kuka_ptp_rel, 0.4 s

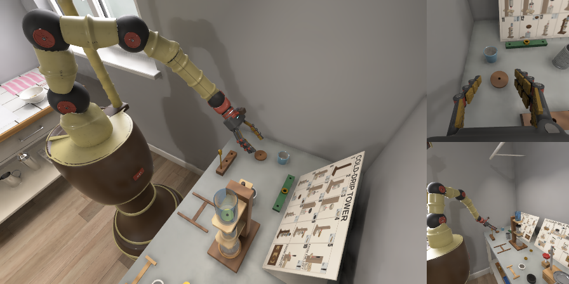R joints -46 15 76 56 -94 36 -45, 613 377 79, 75 -6 -66, -9 -100 0, 82. Torso joints 252. Base. Camera 827 -278 838, -38 56 -74, 87 49 -8

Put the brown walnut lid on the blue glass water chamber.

PTP_REL {A1 2.01, A2 6.22, A3 0.16, A4 -5.37, A5 -3.28, A6 -1.20, A7 2.28}
GRIP(71.4)
